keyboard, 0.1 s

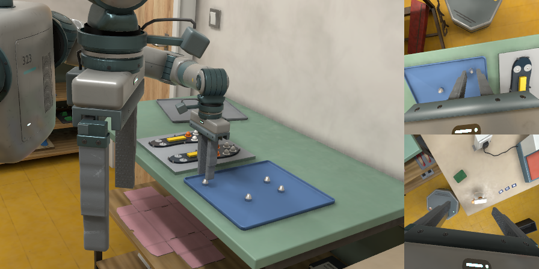R -86 274 470, 0 100 0, -5 0 -100, 128. L 49 551 1155, 1 100 0, -53 1 85, 30. Base. Camera 595, 2 36 93, 100 -7 0

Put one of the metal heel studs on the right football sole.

L> f7
